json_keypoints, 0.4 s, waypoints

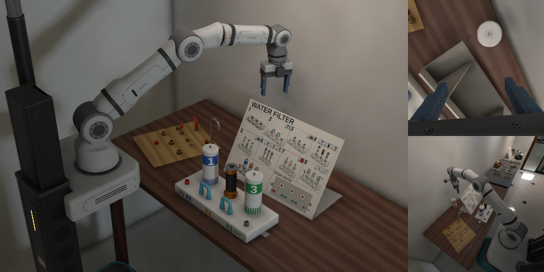R 744 -187 294, -2 0 -100, 91 -41 -2, 80. Base. Camera -796 -1515 1375, 56 63 -54, 75 -67 0
{"arm": {"points": [746.7, -187.1, 413.5, 698.8, -166.6, 294.4, 790.2, -207.7, 292.7]}, "base": [0.0, 0.0, 0.000]}

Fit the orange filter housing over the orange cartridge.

{"arm": {"points": [802.2, -146.6, 274.7, 751.4, -148.6, 155.0, 851.6, -144.9, 154.5]}, "base": [-0.1, 0.0, 0.000]}
